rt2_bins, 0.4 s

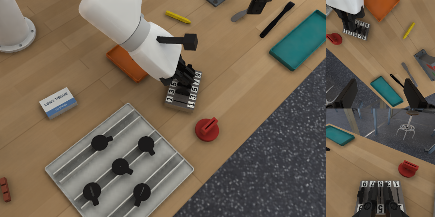R 467 -54 76, 60 48 -64, 62 -78 0, 11. L 445 129 219, 1 -4 -100, -84 54 -3, 89. Camera 712 -358 668, -30 31 -90, 60 79 7

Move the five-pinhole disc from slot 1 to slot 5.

0 122 123 170 128 128 128 109 128 128 128 128 128 128 0
